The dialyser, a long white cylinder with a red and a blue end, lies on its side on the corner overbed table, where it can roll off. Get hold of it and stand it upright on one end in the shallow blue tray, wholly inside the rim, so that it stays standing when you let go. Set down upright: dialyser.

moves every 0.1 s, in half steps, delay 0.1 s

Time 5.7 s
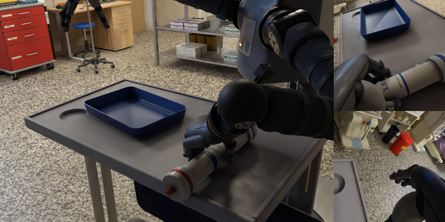C524 R436543506500600500401500490096t515488623i521606624m504606625r487607622l472604602e490519580 L520592403528591531575500434034t515478624i521427625m504430625r487434621l472432609e591574399

hold
hold
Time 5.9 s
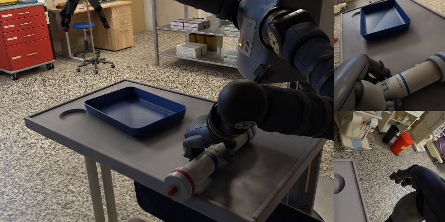C524 R436543506500600500401500490096t515488623i521606624m504606625r487607622l472604602e490519580 L520592403528591531575500434034t516478624i521428626m504431625r487435621l472433609e591574399

hold
L499478502
L498458506499500502500
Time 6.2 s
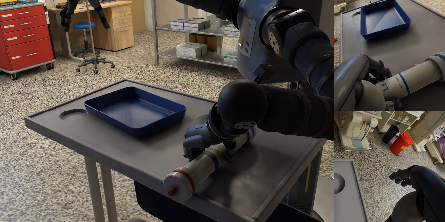C524 R436543506500600500401500490096t515488623i521606624m504606625r487607622l472604602e490519580 L520592403528591532575500434034t516478624i521428626m504431625r487435621l472433609e591573399

L494442511496506511500
L490434518494512519500
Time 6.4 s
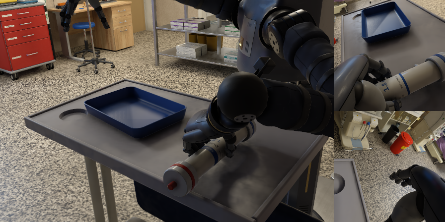C524 R436543506500600500401500490096t515488623i521606624m504606625r487607622l472604602e490519580 L520587404527591531575501433034t516478624i521428626m504431625r487435621l472433609e590572398

L487432525491516527500
L486440529490520530500
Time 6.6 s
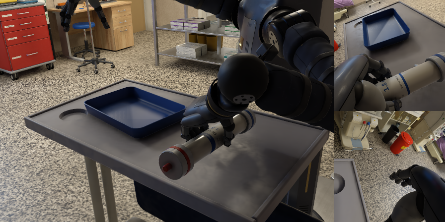C524 R436543506500600500401500490096t515488623i521606624m504606625r487607622l472604602e490519580 L518580405521594527571505429034t516478624i521428626m504431625r487435621l472433609e588571398

L483446532492520531500t501467489
L478450535492520531500
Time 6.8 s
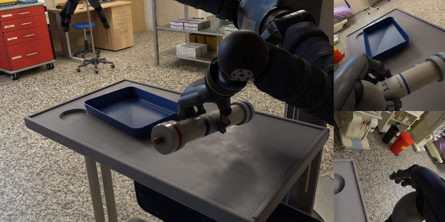C524 R436543506500600500401500490096t515488623i521606624m504606625r487607622l472604602e490519580 L516574408512597522564509424034t516478624i521428626m504431625r487435621l472433609e587570397

L476454540491520533500
L475458542491520533500
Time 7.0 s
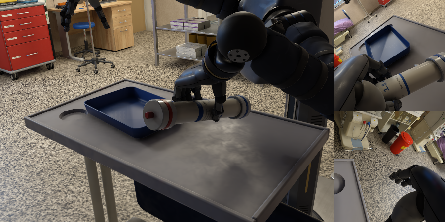C524 R436543506500600500401500490096t515488623i521606624m504606625r487607622l472604602e490519580 L513569412502598518557514419034t516478624i521428626m504431625r487435621l472433609e586568397

L475462544489520532500e497478495
L473466544489520532500e497478495
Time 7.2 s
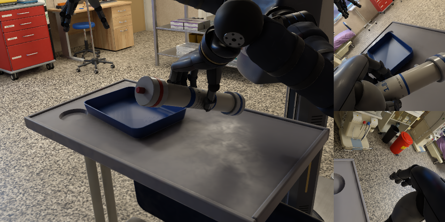C524 R436543506500600500401500490096t515488623i521606624m504606625r487607622l472604602e490519580 L510565417491599515549517414034t516478624i521428626m504431625r487435621l472433609e586566396

L472470545492520531500
L469470547491520533500
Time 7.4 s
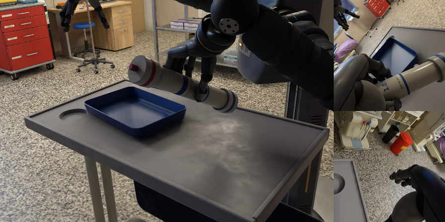C524 R436543506500600500401500490096t515488623i521606624m504606625r487607622l472604602e490519580 L507561421481597512540519410034t516478624i521428626m504431625r487435621l472433609e585564396

L469474549491520533500
L469476549491520533500
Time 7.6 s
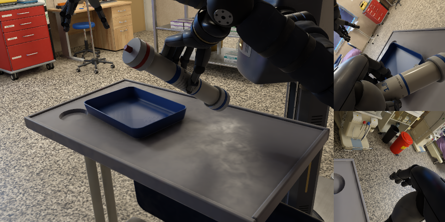C524 R436543506500600500401500490096t515488623i521606624m504606625r487607622l472604602e490519580 L503558426470595510531520407034t516478624i521428626m504431625r487435621l472433609e584562395

L469480549491522533500
L469482549491522533500
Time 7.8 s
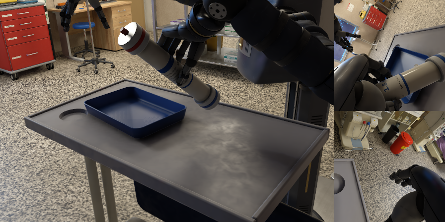C524 R436543506500600500401500490096t515488623i521606624m504606625r487607622l472604602e490519580 L499556431460591509521519404034t516478624i521428626m504431625r487435621l472433609e583560395

L469486549492520531500
L466488550492520531500
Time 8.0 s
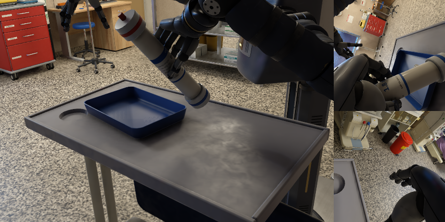C524 R436543506500600500401500490096t515488623i521606624m504606625r487607622l472604602e490519580 L495554436450586510511517402034t516478624i521428626m504431625r487435621l472433609e583557395

L466490550491520533500
L466492550491520533500
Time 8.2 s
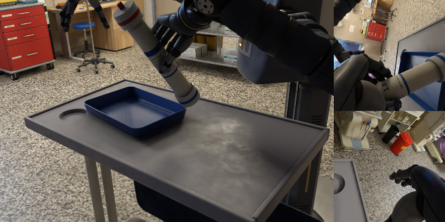C524 R436543506500600500401500490096t515488623i521606624m504606625r487607622l472604602e490519580 L491553442441580511502515401034t516478624i521428626m504431625r487435621l472433609e582553394

L466496550491520533500
L464498549491520533500t500467489m501509498r501503499
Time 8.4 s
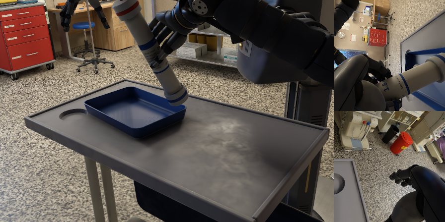C524 R436543506500600500401500490096t515488623i521606624m504606625r487607622l472604602e490519580 L487552447433573513493511401034t516478624i521428626m504431625r487435621l472433609e582548394

L464502549491520533500
L464506549491520533500
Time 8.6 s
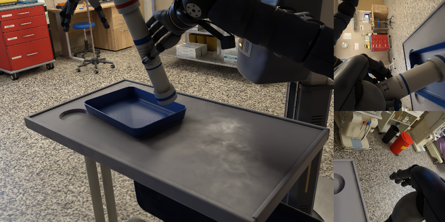C524 R436543506500600500401500490096t515488623i521606624m504606625r487607622l472604602e490519580 L482552454424563516483505402034t515478624i521428626m504431625r488434621l472433609e581542395

L464512549491520533500t500467488l500502500
L464520551490520530500
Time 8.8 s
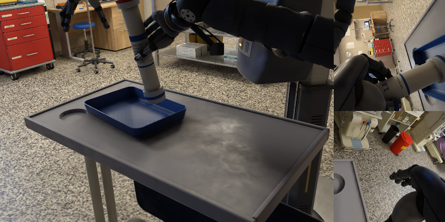C524 R436543506500600500401500490096t515488623i521606624m504606625r487607622l472604602e490519580 L478552458420557519477500403034t515478624i521428626m504431625r488434621l472433609e579536395

L462530549492516523500
L466540545497510516500
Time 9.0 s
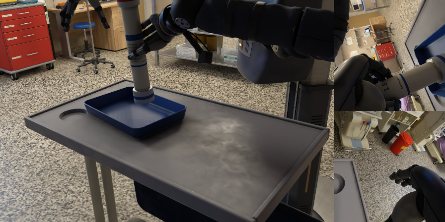C524 R436543506500600500401500490096t515488623i521606624m504606625r487607622l472604602e490519580 L474554463416549523471494405034t515478624i521428626m504431625r488434621l472434609e575531396

L476542532m500509497l501500500e465498503
L490538516e479514499
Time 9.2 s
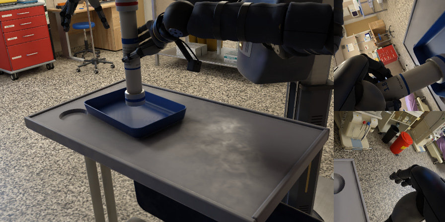C524 R436543506500600500401500490096t515488623i521606624m504606625r487607622l472604602e490519580 L470560469414545525468491406034t515478624i521428626m504431625r488434621l472433609e571530397

L499522504500500500500e492514497
Ll500502500
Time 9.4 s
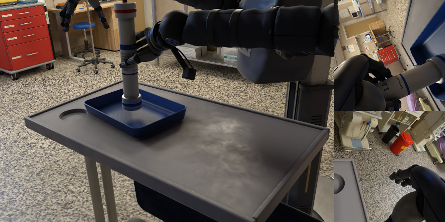C524 R436543506500600500401500490096t515488623i521606624m504606625r487607622l472604602e490519580 L470563469414545525468491406034t515478624i521428626m504431625r488434621l473433609e570532397

hold
hold
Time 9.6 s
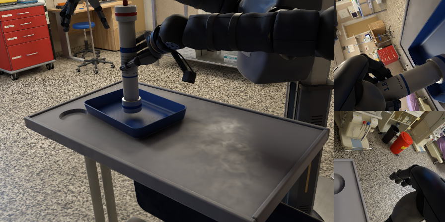C524 R436542506500600500401500490096t515488623i521606624m504606625r487607622l472604602e490519580 L470563469414545525468491406034t515478624i521428626m504431625r488434621l472433609e570532396

hold
L500502500
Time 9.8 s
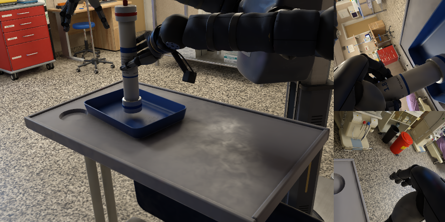C524 R436543506500600500401500490096t515488623i521606624m504606625r487607622l472604602e490519580 L470563469414545525468491406034t515478624i521428626m504431625r488434621l472433610e570532396

L500506500501500498500
L500508500
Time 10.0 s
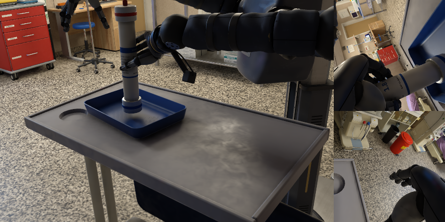C524 R436543506500600500401500490096t515488623i521606624m504606625r487607622l472604602e490519580 L470563469414545525468491406034t515478624i521428626m504431625r488434621l472434610e570532396

L500508500501500498500
L500508500503500497500
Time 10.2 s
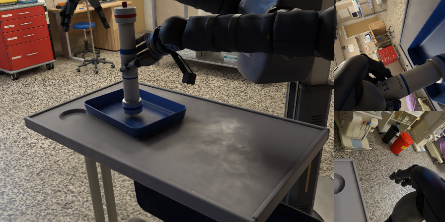C524 R436543506500600500401500490096t515488623i521606624m504606625r487607622l472604602e490519580 L470564469415546525468492406034t515478624i521428626m504431625r488434621l472434610e570532396

L500508500
L500506500
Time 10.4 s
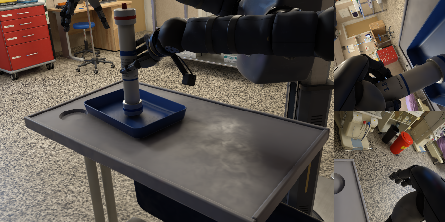C524 R436543506500600500401500490096t515488623i521606624m504606625r487607622l472604602e490519580 L470565469415546525468494405034t515478624i521428626m504431625r488434621l472434610e569532396

L500504500
L502504501
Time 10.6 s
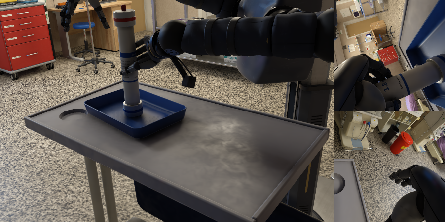C524 R436543506500600500401500490096t515488623i521606624m504606625r487607622l472604602e490519580 L470566469415546525468494405034t515478624i521428626m504431625r488434621l472434610e569533396

L501504503
hold
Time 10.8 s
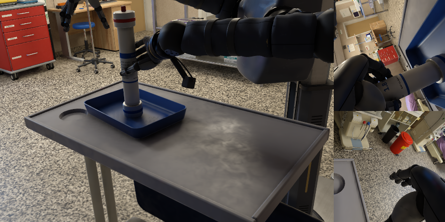C524 R436543506500600500401500490096t515488623i521606624m504606625r487607622l472604602e490519580 L470566469415546525468494405034t515478624i521428626m504431625r488434621l472433610e569533396

hold
hold
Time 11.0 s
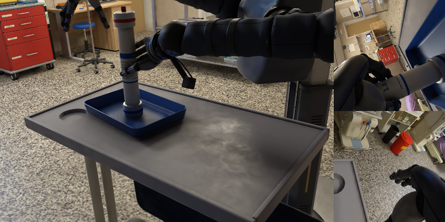C524 R436543506500600500401500490096t515488623i521606624m504606625r487607622l472604602e490519580 L470567469415546525468494405034t515478624i521428626m504431625r488434621l472433609e569533396

Lt500482496i500510498m500504499r500501500l500500499
L500498500t501500500i500501500m500501500r500501500l501500500
Lt500501500i500499500m500499500r500499500l500498500
Lt500502500i500497500m500497500r500497500l500497500
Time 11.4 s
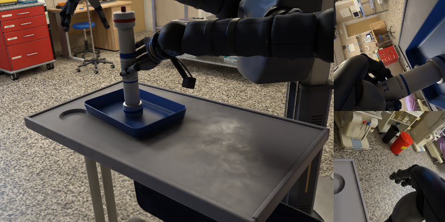C524 R436543506500600500401500490096t515488623i521606624m504606625r487607622l472604602e490519580 L470566469415547525468494405037t515481624i521427626m504430625r488434621l472433609e569533396

Lt499502500i500496500m500496500r500495500l500496500
Lt500507500i500492500m500492500r500489500l500489500
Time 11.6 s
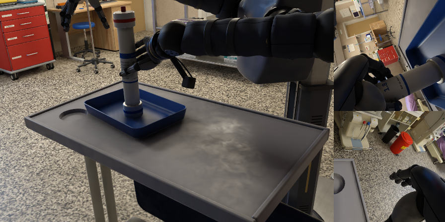C524 R436543506500600500401500490096t515488623i521606624m504606625r487607622l472604602e490519580 L469566469415547525468494405040t515482624i521425626m504428625r488431621l472430609e569533396

Lt500513500i500486500m500485500r500484500l499480500
Lt500517500i500483500m500482500r500484501l499478498
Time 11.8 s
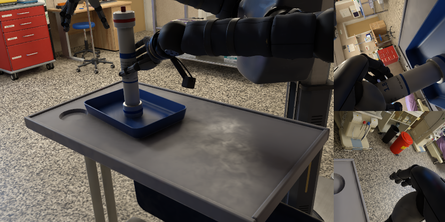C524 R436543506500600500401500490096t515488623i521606624m504606625r487607622l472604602e490519580 L470566469415547525468494405053t515488624i521418626m504421626r488422622l472419610e569533396

Li500489500m500486500r500484500l501486497
L503500499
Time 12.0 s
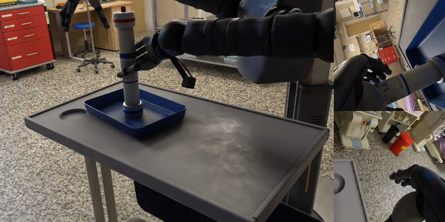C524 R436543506500600500401500490096t515488623i521606624m504606625r487607622l472604602e490519580 L470566469415546525468494405077t515499625i521407626m504408626r488409622l472406608e569533396

L515496494
L530492491
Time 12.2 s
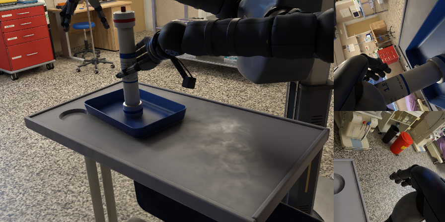C524 R436543506500600500401500490096t515488623i521606624m504606625r487607622l472604602e490519580 L471566469415547525468493405078t515500624i521407626m504407626r488407622l473405607e571534396

L551486486
L568480481
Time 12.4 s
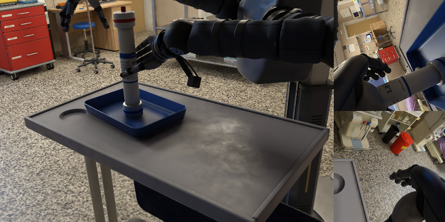C524 R436543506500600500401500490096t515488623i521606624m504606625r487607622l472604602e490519580 L476565467415546525468493405079t515500624i521407626m504407626r488406622l473405607e576539395

L580470476
L587466474e556626508
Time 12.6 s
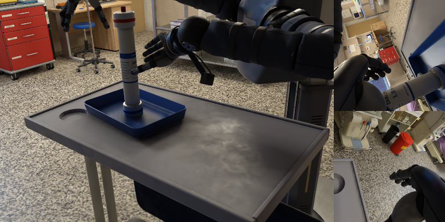C524 R436542506500600500401500490096t515488623i521606624m504606625r487607622l472604602e490519580 L484562465415546526468494405079t515500624i521407626m504407626r488406622l473405607e583552394

L573468476e540596513
L553476482
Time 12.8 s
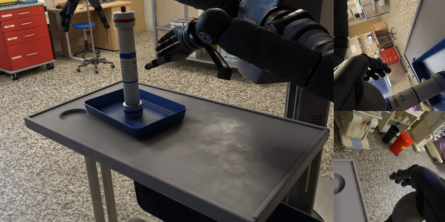C524 R436543506500600500401500490096t515488623i521606624m504606625r487607622l472604602e490519580 L492558462415546525468494405079t515500624i521407626m504407626r488406622l473405607e588563396

L528484493
hold
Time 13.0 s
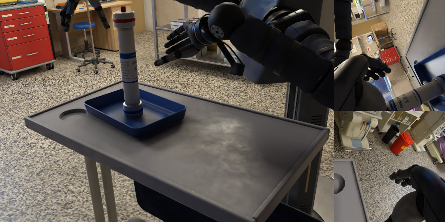C524 R436542506500600500401500490096t515488623i521606624m504606625r487607622l472604602e490519580 L496557461415546525468494405079t515500624i521407626m504407626r488406622l473405607e589567397

hold
hold
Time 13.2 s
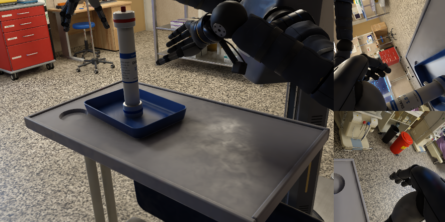C524 R436543506500600500401500490096t515488623i521606624m504606625r487607622l472604602e490519580 L496557461415546525468494405079t515500624i521407626m504407626r488406622l473405607e589567397

hold
hold
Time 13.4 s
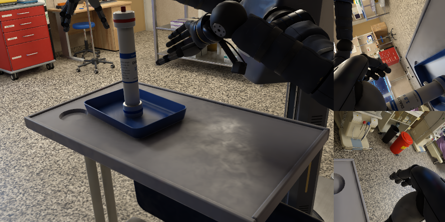C524 R436543506500600500401500490096t515488623i521606624m504606625r487607622l472604602e490519580 L496557461415546525468494405079t515500624i521407626m504407626r488406622l473405607e589567397

hold
hold
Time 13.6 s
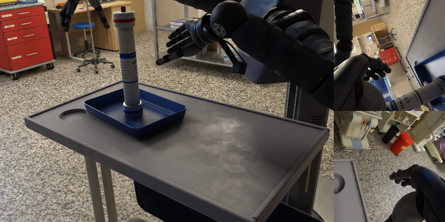C524 R436543506500600500401500490096t515488623i521606624m504606625r487607622l472604602e490519580 L496557461415546525468494405079t515500624i521407626m504407626r488406622l473405607e589567397

hold
hold
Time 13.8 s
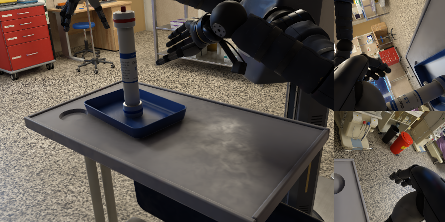C524 R436543506500600500401500490096t515488623i521606624m504606625r487607622l472604602e490519580 L496557461415546525468494405079t515500624i521407626m504407626r488406622l473405607e589567397

hold
hold
